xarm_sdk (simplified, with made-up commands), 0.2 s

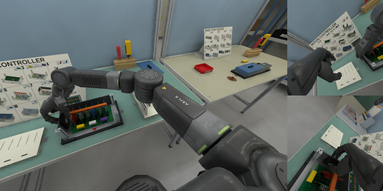R 486 210 80, -3 0 -100, 2 100 0, 27, tips 15 26 124, 24 68 126, 7 68 125, -10 40 64, -22 39 57. L 440 342 272, 0 0 -100, -100 -2 0, 30, tips 15 -15 124, 15 -78 126, 6 -44 74, -10 -40 66, -22 -38 59. Base. Camera 99 -29 503, 65 -29 -70, -38 -92 3
right.set_servo_cartesian([485.6, 210.2, 80.2, -180.0, -1.5, 178.9])
right.set_gripper_position(238)
right.move_thumb(15.1, 26.1, 123.9)
right.move_index(24.3, 68.3, 125.8)
right.move_middle(6.7, 67.8, 125.3)
right.move_ring(-10.3, 40.3, 64.1)
right.move_little(-21.9, 39.5, 57.4)
left.set_servo_cartesian([439.6, 341.9, 272.2, 179.7, 0.0, -88.9])
left.set_gripper_position(270)
left.move_thumb(14.7, -15.5, 124.2)
left.move_index(14.6, -78.2, 125.7)
left.move_middle(5.8, -43.6, 73.8)
left.move_ring(-9.8, -40.3, 66.0)
left.move_little(-21.5, -38.5, 59.1)
base.move(0.0, 0.0, 0.0)

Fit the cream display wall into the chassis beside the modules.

right.set_servo_cartesian([485.9, 207.9, 110.0, -179.9, -1.6, 177.9])
right.move_thumb(15.2, 25.8, 124.0)
right.move_index(24.3, 68.6, 125.8)
right.move_middle(6.7, 68.0, 125.3)
right.move_ring(-10.3, 40.3, 65.2)
right.move_little(-21.5, 39.2, 58.6)
left.set_servo_cartesian([439.4, 341.9, 272.3, 179.8, 0.0, -88.9])
left.set_gripper_position(269)
left.move_thumb(14.7, -14.9, 124.2)
left.move_index(14.5, -78.0, 125.7)
left.move_middle(5.8, -44.1, 73.2)
left.move_ring(-9.8, -40.4, 65.9)
left.move_little(-20.9, -38.8, 58.9)
base.move(0.0, 0.1, 0.0)
